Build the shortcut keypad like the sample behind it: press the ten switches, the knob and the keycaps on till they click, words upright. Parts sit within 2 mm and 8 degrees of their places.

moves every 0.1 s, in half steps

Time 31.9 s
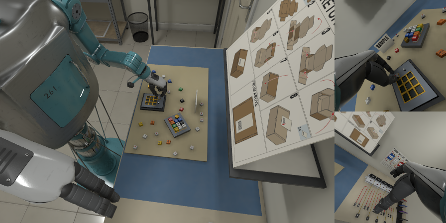C556 R459572265500600500595500469096t515488623i521606624m504606625e382563243 L478692403500600500400500507000t515465624i516442626m506457574e398662449

L500504500t500496500i500506500
L500508500t500496500i501506499
L500510500t500495500
L500512500t500497499i501505499
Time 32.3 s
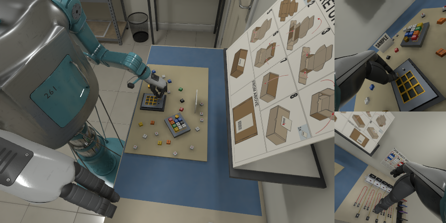C556 R459572265500600500595500469096t515488623i521606624m504606625e382563243 L478693403500600500400500507000t515461625i517448626m506457574e398662449

L500516500t501494498i501507498m500500499
L500520500t501494497m500500498
hold
Lm500500498
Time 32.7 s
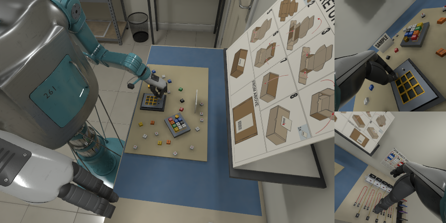C556 R459572265500600500595500469096t515488623i521606624m504606625e382563243 L478693403501600500400501507000t515461624i517449625m506456572e398662449

hold
hold
L498506501t501497499i501503499
L500494500499498503500t500500501i500499500m500500501
L513474498498490501500t500501500
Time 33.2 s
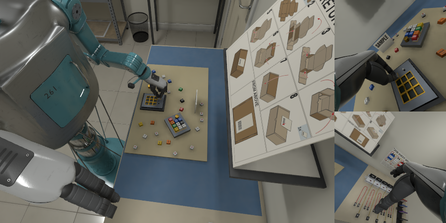C556 R459572265500600500595500469096t515488623i521606624m504606625e382563243 L479692403500600500400500506000t515461624i517449625m506456571e398663449

L531454496500480500500t500502500i500498500
L564436490502460499500t500506500i499492500m500500501
L593428485500442500500t500511500i498487500m500500501e618502413
L609430482500432500500t500511500i498487500m500500502e647478418
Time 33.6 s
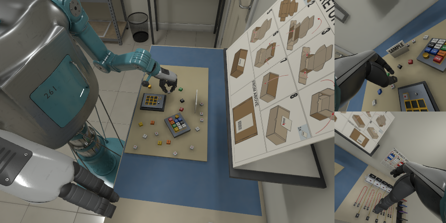C556 R459572265500600500595500469096t515488623i521606624m504606625e382563243 L493679401500600499403500474006t515469624i516440625m506456573e413664436

L618434482501426502500t500506500e653456422
L623446482500420500500e642438408
L622460480502420499500i500499500
L607494481502432499500
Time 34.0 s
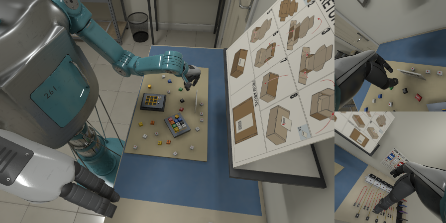C556 R459572265500600500595500469096t515488623i521606624m504606625e382563243 L519669397499600500433499426012t515473624i515434625m507456574e442652417

L589526485501446497500
L567552491501458497500
L538580495499476498500
L514600497499492498500
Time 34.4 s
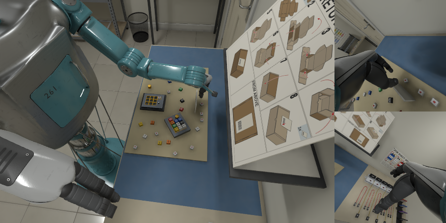C556 R459572265500600500595500469096t515488623i521606624m504606625e382563243 L530682395499600500454500411012t515473624i515434625m507456574e453640405

L502590499
L498562501499500498500
L498532501
hold
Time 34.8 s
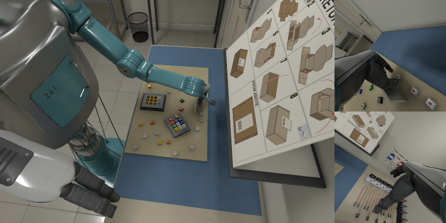C556 R459572265500600500595500469096t515488623i521606624m504606625e382563243 L530693395500600500454500411012t515473624i515434625m507456574e452641404

hold
hold
L502514499500504500500
L503526496500506500500
L501528497
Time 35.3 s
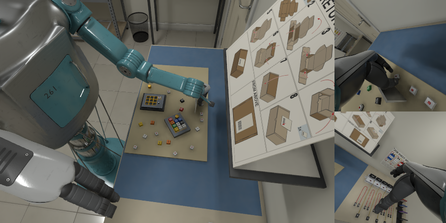C556 R459572265500600500595500469096t515488623i521606624m504606625e382563243 L531695395500600500452500412012t515473624i515434625m507456574e452641404

L501520497
L502510499
L500504500
L500502500
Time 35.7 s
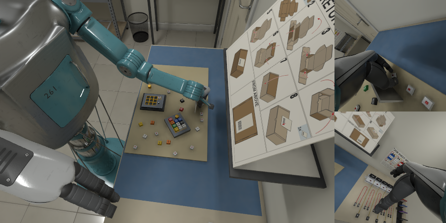C556 R459572265500600500595500469096t515488623i521606624m504606625e382563243 L531698394500600500452500412012t515473624i515434625m507456574e452640403

hold
hold
hold
Lt500495500i500504500
hold
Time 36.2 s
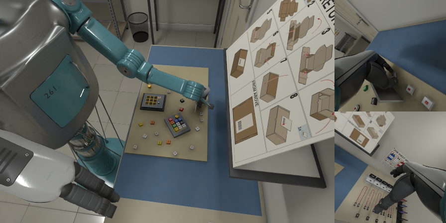C556 R459572265500600500595500469096t515488623i521606624m504606625e382563243 L531698394500600500452500412009t515471624i515436625m507456574e452640403

Lt500495500i500504500
Lt500496500i500505500
Lt500496500
Lt501500500i500501500
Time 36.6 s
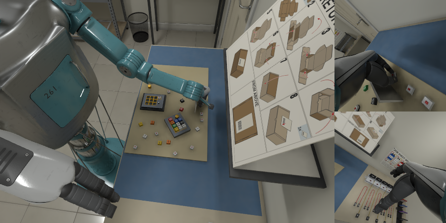C556 R459572265500600500595500469096t515488623i521606624m504606625e382563243 L531698394500600500452500412004t515467625i515440626m507456574e452640403

Lt501497499i501504499m500500499
Lt501493497i501508497m500500497
hold
Lt500492498i501507498m500500497
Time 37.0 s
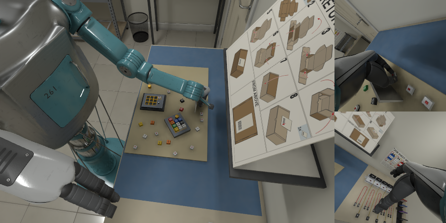C556 R459572265500600500595500469096t515488623i521606624m504606625e382563243 L531698394500600500452500412002t515466624i516441625m507456571e452640403

Lm500500497
Lm500500497
Li501507498m500500497
L500486500
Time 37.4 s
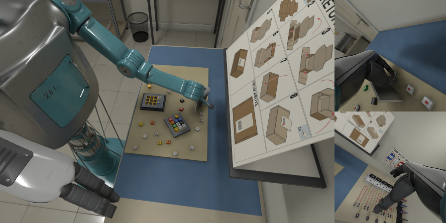C556 R459572265500600500595500469096t515488623i521606624m504606625e382563243 L531698394500600500452500412002t515466624i516441625m507456568e452640403

L500458500m500500497
L500422500
L500394500m500500497
L483394502500510500500
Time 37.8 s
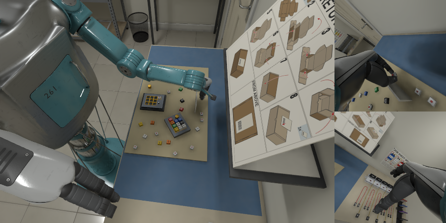C556 R459572265500600500595500469096t515488623i521606624m504606625e382563243 L531680394501600500451500413002t515465624i516441625m507456565e452641404

L452422502500526500500m500499498e470542535
L420454501501540502500e445564552
L394484501501554502500e421574566
L377508500501564502500e402574577
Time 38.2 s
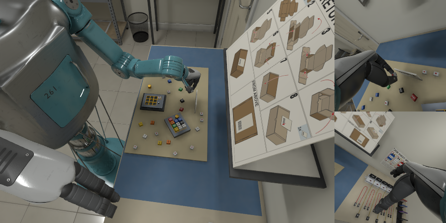C556 R459572265500600500595500469096t515488623i521606624m504606625e382563243 L513672395501600500426500433002t515465624i516441625m507455563e442653414

L369526500501568502500e391564587
L370534500501568502500e390548593
L372540499501568502500e391532599
L377546499501566502500e392514602
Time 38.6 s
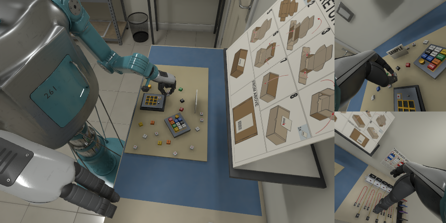C556 R459572265500600500595500469096t515488623i521606624m504606625e382563243 L486679395501600500403501475002t515465624i516441625m507455563e419663433

L386550500499558503500e399498599
L403552499499548503500e416486588
L435548499499534503500e442484562
L463540498499520503500e465486537
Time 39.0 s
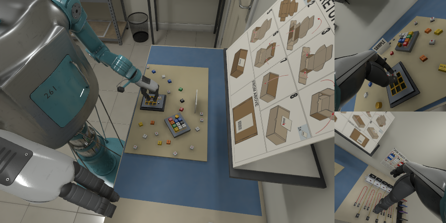C556 R459572265500600500595500469096t515488623i521606624m504606625e382563243 L469689395500600500400500506002t515465624i516441625m507455563e402662451

L484522499498508501500
L496508500
hold
hold
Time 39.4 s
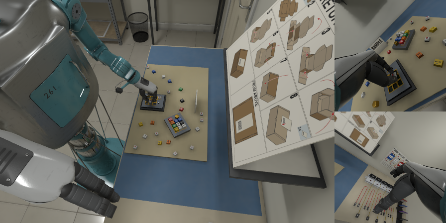C556 R459572265500600500595500469096t515488623i521606624m504606625e382563243 L467691395500600499400500508002t515465624i516441625m507455563e399661454

L500508500501484502500
L500516500501470502500
L499516498500476500500
L499512498
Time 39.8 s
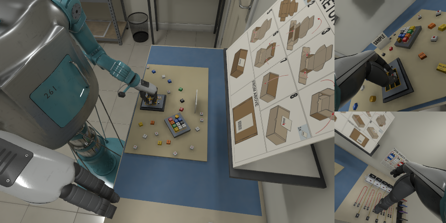C556 R459572265500600500595500469096t515488623i521606624m504606625e382563243 L467693395500600500400500493002t515465624i516441625m507455563e397663448

hold
hold
L500500500
hold
Lt500495498i501506498
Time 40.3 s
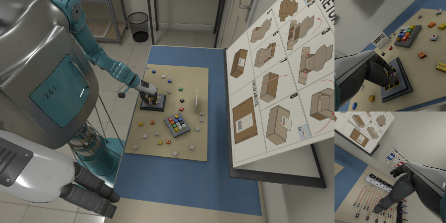C556 R459572265500600500595500469096t515488623i521606624m504606625e382563243 L467694395500600500400500493002t515465624i516441625m507455563e397663448

L500502500t500498500i500502500
Lt500501500i500499500
L500502500t500501500i500499500
L500502500t500502500i500498500
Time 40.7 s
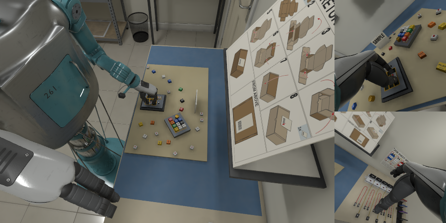C556 R459572265500600500595500469096t515488623i521606624m504606625e382563243 L467695395500600500400500493005t515467624i516439626m507455563e396663448

Lt500502500i500498500
L500498500
L501486502i499498500
L503476501m500500501
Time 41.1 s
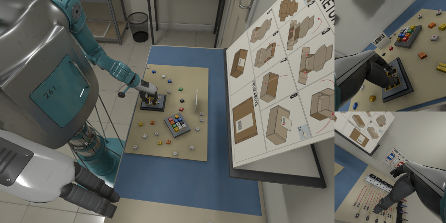C556 R459572265500600500595500469096t515488623i521606624m504606625e382563243 L467693395500600499400500493007t515469624i515438626m507455563e397663448

L502482499i500499500m500502504
L500494500m500501503
Lt500501500m499501507
hold
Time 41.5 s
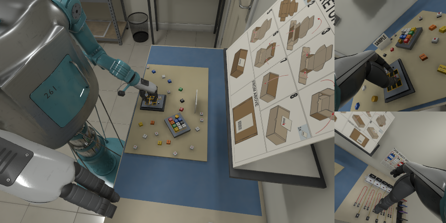C556 R459572265500600500595500469096t515488623i521606624m504606625e382563243 L468691395500600500400500493007t515469624i516437626m506457569e397663448

Lt500497500i500504500m500500507
L500502500t500495500i500506500
Li500506500
L500502500t500496500i501506500
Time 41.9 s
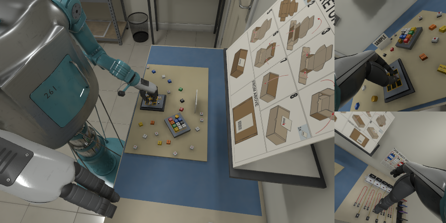C556 R459572265500600500595500469096t515488623i521606624m504606625e382563243 L468691395500600500400500493001t515465624i516442626m507457574e397663448

L500502500t500496500i501506500
L500506500t500496500i501506499
L500508500t500496500
L500510500t500496500
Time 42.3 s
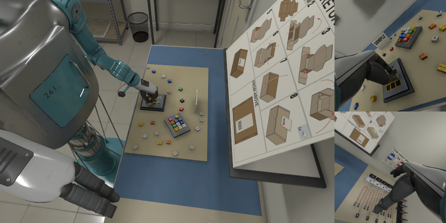C556 R459572265500600500595500469096t515488623i521606624m504606625e382563243 L468693395500600500400500493000t515461624i517449625m507457574e397663448

L500512500i500501500
L498516501t501494498i501506498m500500499
L498518501m500500498
Lm500500497
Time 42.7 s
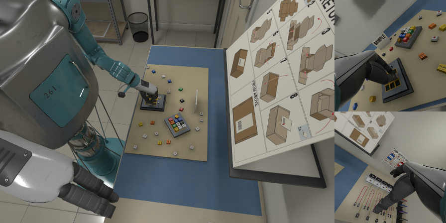C556 R459572265500600500595500469096t515488623i521606624m504606625e382563243 L468693395501600499400501493000t515460624i517449625m507456573e396662448

L498516501
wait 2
L498506501t500497499i500503499
L499494498t500501500i500501500
L507484483503506501500i500499500
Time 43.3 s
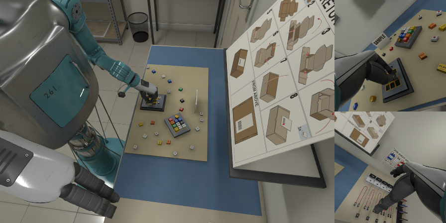C556 R459572265500600500595500469096t515488623i521606624m504606625e382563243 L468693395500600500400500493000t515460624i517449625m507457571e397663448

L517476462502514499500t500502500i500498500
L531478431500524500500t500506500i499492500m500500501
L544484404498534501500t500511500i498487500m500500502
L552490389500542500500t501515500i499483500e587502441
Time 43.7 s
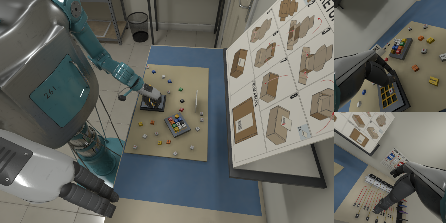C556 R459572265500600500595500469096t515488623i521606624m504606625e382563243 L474689382500600500400500510002t515466624i516442625m507457572e407664439

L553494387500544500500i499486500m500500502e587494441
L552498385498544501500e589484445
L551500383497544499500t500503500e599470453
L551504383497544499500e607456458
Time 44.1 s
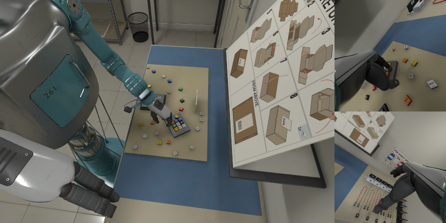C556 R459572265500600500595500469096t515488623i521606624m504606625e382563243 L484688357500600501409500541020t515477624i515429625m507457574e427661427

L553508387498542501500e605446455
L549512396498538501500e581450447
L542514410497534499500e553460440
L529516432497526499500e529472450
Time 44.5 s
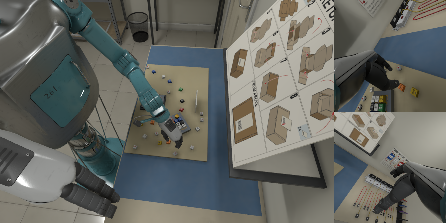C556 R459572265500600500595500469096t515488623i521606624m504606625e382563243 L494691335500600501423499564020t515478624i515428625m507457574e444651416

L519516457497516499500
L510510479
L504504494
hold
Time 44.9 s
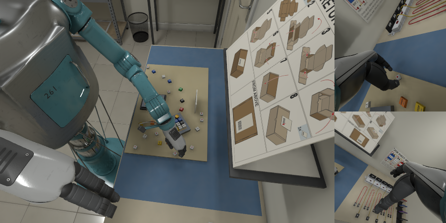C556 R459572265500600500595500469096t515488623i521606624m504606625e382563243 L497693329500600500428500570020t515478624i515428625m507457574e446648411

hold
hold
L498514501500506500500t500497500i500502500
L496526502500508500500t500495500i500504500
L496528502500506500500t500495500i500504500
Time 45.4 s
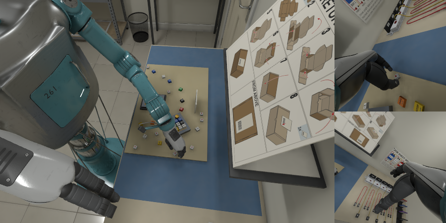C556 R459572265500600500595500469096t515488623i521606624m504606625e382563243 L497695330500600500430500572017t515476624i515430625m507457574e446649411

L497520499t500496500i500504500
L499512498t500496500i500504500
Lt500496500i500504500
L500502500t500496500i500504500
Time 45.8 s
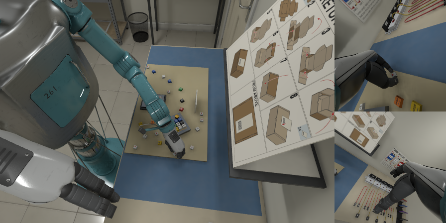C556 R459572265500600500595500469096t515488623i521606624m504606625e382563243 L496698330500600500431500572010t516471624i515435625m507457574e445649411

Lt499496500i500504500
Lt499497500i500505500
Lt500496500i501505500
Lt500496500i500505500
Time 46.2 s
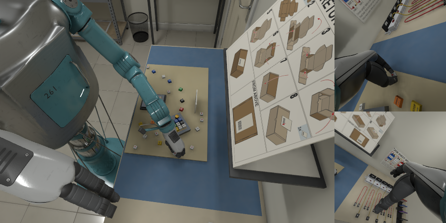C556 R459572265500600500595500469096t515488623i521606624m504606625e382563243 L496698330500600500431500572004t515467624i516440626m507457574e445649411

Lt500499500i500501500
L499496503t501496498i501505498m500500499
L494482519500506500500t501493497i501508497m500500497
L484466539500514500500
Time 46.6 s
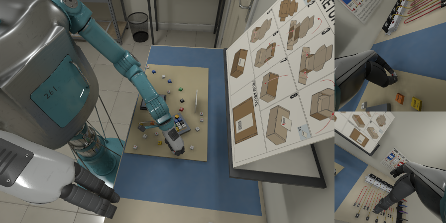C556 R459572265500600500595500469096t515488623i521606624m504606625e382563243 L495696332501600500433500574002t515466624i516441625m507456572e445650413

L468462576500524500500t500492498m500500497
L453466608501534502500i501507498m500500497
L444474626501540502500m500500497
L442482631501542502500t501493498m500500497
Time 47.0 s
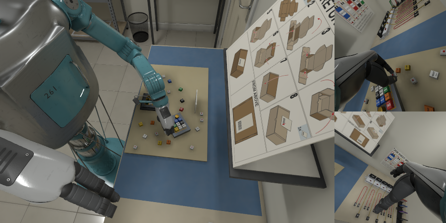C556 R459572265500600500595500469096t515488623i521606624m504606625e382563243 L486689354501600500453500588001t515465624i516441625m507456569e445650437

L442490631499544503500
L444494630499544503500m500500497
L442498631501542502500
L442500631501542502500m500500497
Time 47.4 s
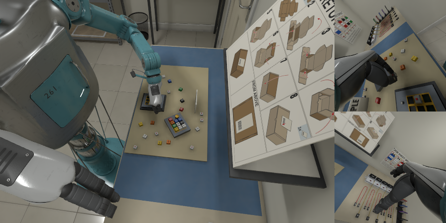C556 R459572265500600500595500469096t515488623i521606624m504606625e382563243 L474688382501600500482500598002t515465624i516441625m507456566e439640466

L445506623501540502500
L452510611501536502500m500499498
L464514585501528502500
L478514555501518502500
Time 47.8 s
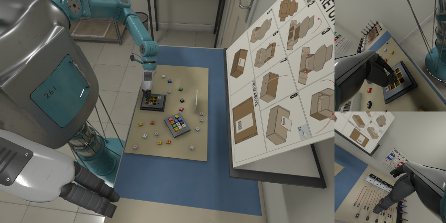C556 R459572265500600500595500469096t515488623i521606624m504606625e382563243 L465690402501600500506500600002t515465624i516441625m507455564e432624483

L489510528501508502500
hold
L501502502
hold
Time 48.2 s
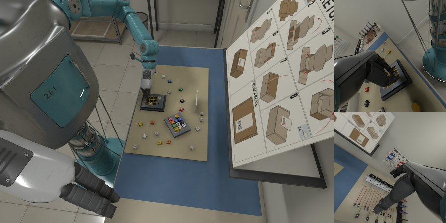C556 R459572265500600500595500469096t515488623i521606624m504606625e382563243 L464691404500600500508500600002t515465624i516441625m507455564e431622485

L500502500
L498508501
L499516503
L499516503
